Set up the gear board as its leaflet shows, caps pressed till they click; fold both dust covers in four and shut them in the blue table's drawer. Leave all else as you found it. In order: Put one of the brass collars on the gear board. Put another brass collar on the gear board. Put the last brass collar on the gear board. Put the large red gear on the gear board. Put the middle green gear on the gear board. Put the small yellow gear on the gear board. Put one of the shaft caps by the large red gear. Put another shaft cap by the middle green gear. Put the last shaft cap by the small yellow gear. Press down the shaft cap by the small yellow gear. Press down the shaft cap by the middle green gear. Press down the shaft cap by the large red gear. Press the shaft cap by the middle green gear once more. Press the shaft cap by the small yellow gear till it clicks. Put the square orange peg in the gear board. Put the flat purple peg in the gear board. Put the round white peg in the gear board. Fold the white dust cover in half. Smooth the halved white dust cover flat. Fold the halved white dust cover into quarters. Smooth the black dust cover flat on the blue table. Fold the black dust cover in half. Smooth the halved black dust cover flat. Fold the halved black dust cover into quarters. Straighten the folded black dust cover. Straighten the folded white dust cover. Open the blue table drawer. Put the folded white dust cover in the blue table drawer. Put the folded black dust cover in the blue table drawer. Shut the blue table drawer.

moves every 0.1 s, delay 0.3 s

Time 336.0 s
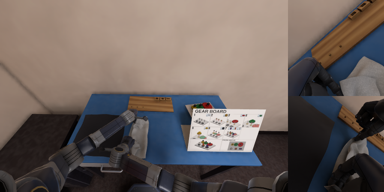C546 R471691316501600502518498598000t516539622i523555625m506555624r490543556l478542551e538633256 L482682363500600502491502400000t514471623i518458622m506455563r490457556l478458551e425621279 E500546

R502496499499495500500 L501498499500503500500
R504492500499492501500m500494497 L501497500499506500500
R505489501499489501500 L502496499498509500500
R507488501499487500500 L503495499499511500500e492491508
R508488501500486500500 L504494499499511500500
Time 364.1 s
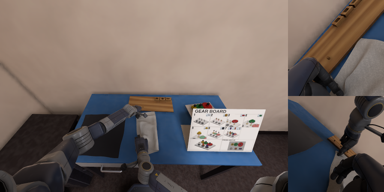C546 R491686318494593537485462591030t515524625i524570625m507570625r490540566l478539560e562635230 L488691377500600501468500405000t517469624i518458622m506455563r490457556l478458551e434612294 E500546

R496506499 L500495499e497496503
R497506499 L500493499
R499505499 L500491499
R500504499 L500491499
R500503499 L500492498
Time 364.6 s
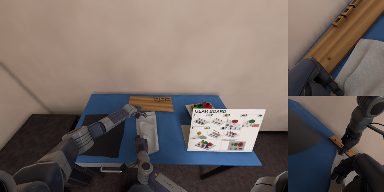C546 R490688318494593537485462591030t515524625i524570625m507570625r490540566l478539560e561635231 L488690377500600501468500405000t517469624i518458622m506455563r490457556l478458551e433611294 E500546

R501502497t500498499 L501494497
R501502495t500497500 L501496496
R501502493 L501498493
R502501490t500496501 L501499490
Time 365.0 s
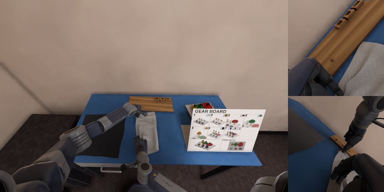C546 R489689318494593537485462591029t515526624i524570625m507570625r490540566l478539560e561635231 L488686376500600501468501405000t517469624i518458622m506455563r490457556l478458551e431611294 E500546

R502501488t499495501 L501499489
R502501488t499494501 L501499489
R501501488t499494501 L502500489
R501501488t500493501 L502500490
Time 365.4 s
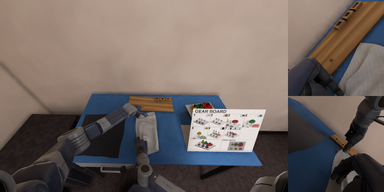C546 R490689315494593537485462591028t515527624i524570625m507570625r490540566l478539560e562635229 L488686373500600501468500405000t517469624i518458622m506455563r490457556l478458551e429613291 E500546

R502501489 L501501491
R502502490t500493501 L501503491
R501502492 L501504492
R501502493t500493501 L501504494
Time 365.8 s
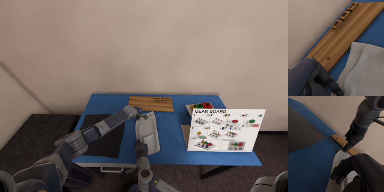C546 R490689311494593537485462591029t515525624i524570625m507570625r490540566l478539560e564634227 L489686369500600501468501405000t517469624i518458622m506455563r490457556l478458551e427615289 E500546

hold
R501502497t500493501
L500500499
Rt500493501
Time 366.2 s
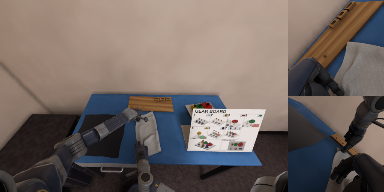C546 R491689308494593537485462591030t515525624i524570625m507570625r490540566l478539560e565634227 L489688367500600501468500405000t517469624i518458622m506455563r490457556l478458551e427616287 E500546

hold
Rt500493501
R501500498t500485500i500506500m500507500
R501497498t500484500
R503492501t500486500
R507487504499500500500t500491500
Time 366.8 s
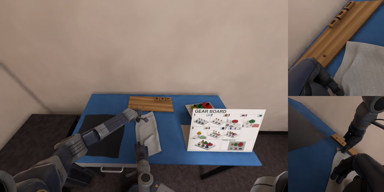C546 R491689308494593537485462591035t515522624i524571625m507571625r490540566l478539560e565634226 L489688367500600501468500405000t517469624i518458622m506455563r490457556l478458551e427616287 E500546

R512488509497500499500t500501500
R518494513494500499500t500507500
R522498516493500499500t500508500
R523499517492500499500t500506500
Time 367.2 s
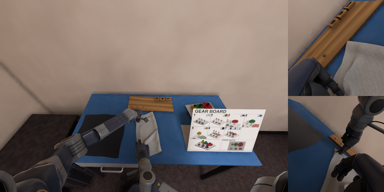C546 R494684310494594535485465592052t515509624i524576625m507576625r490540566l478539560e566633224 L489688367500600501468500405000t517469624i518458622m506455563r490457556l478458551e427616287 E500546

R522499516492500498500
R522499516492499498500
R523500516491499498500
R523500516491500499500
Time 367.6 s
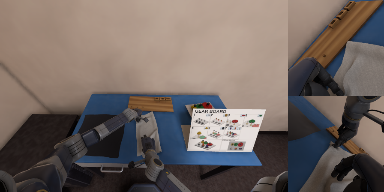C546 R503684317496597523484476596044t515517624i524576625m507576625r490540566l478539560e564633223 L489688367500600501468500405000t517469624i518458622m506455563r490457556l478458551e427616287 E500546

R523501515492500499500
R523504514492500498500
R519509511493500498500
R513515507495500499500
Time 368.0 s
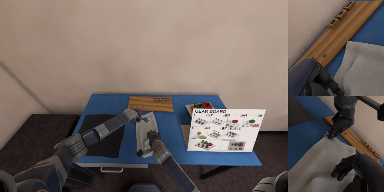C546 R513685324498599510483490598044t515517624i524576625m507577625r490540566l478539560e560634226 L489688367500600501468500405000t517469624i518458622m506455563r490457556l478458551e427616287 E500546

R508516503
R503512500499500500500
R501507499
R501507498
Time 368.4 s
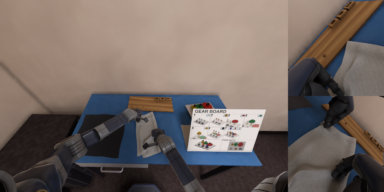C546 R520690327500600502483498598044t515517624i524576625m507576625r490540566l478539560e558635229 L489688366500600501468500405000t517469624i518458622m506455563r490457556l478458551e427616287 E500546

hold
hold
hold
Rt501505500i500498500m500498500r500501499l501500499
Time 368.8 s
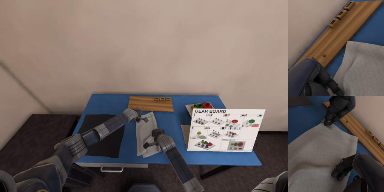C546 R520691328500600502483498598044t515517624i524576625m507576625r490540566l478539560e557635231 L489688367500600501468500405000t517469624i518458622m506455563r490457556l478458551e427616288 E500546

R501506497t501510499i500495499m500496499r500500497l501500497
R501506496t501510499r500500497 L500499498
R500506494501501500500i500497500m500497500r500500497l501500497 L500499497500501500500
R499506492501502500500t500503500r500500497 L501500496
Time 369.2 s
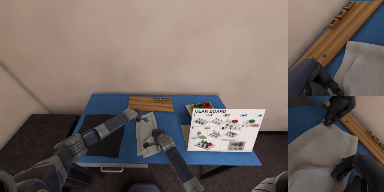C546 R520691328500600501483499599041t515518624i524574625m507574625r490540564l479539558e557635231 L489688367500600501468500405000t517469624i518458622m506455563r490457556l478458551e427616288 E500546

R498505489501503500500l500501498 L501500494500501500500
R497505487501503500500t501499501r500501498 L501499492500502500500
R496505484500504499500r500502500 L501499491500502500500
R496505481499505499500r500501501l500500501 L501499489500502500500
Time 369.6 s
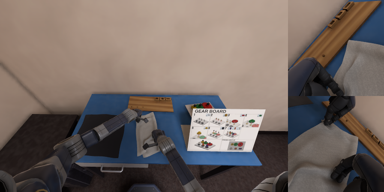C546 R519691326499600502486498599030t514526623i524571625m507572625r490540561l479539555e558635229 L489688365500600500466500406000t517469624i518458622m506455563r490457556l478458551e427617286 E500546

R496505480500505500500i500499500r500500502l500500502 L502499488500503500500e494501496
R496505480500505500500t501495501 L502499488500503500500
R496506479499505500500r500500502 L502499488500503500500
R496505479499505500500l501500501 L502500487500503500500
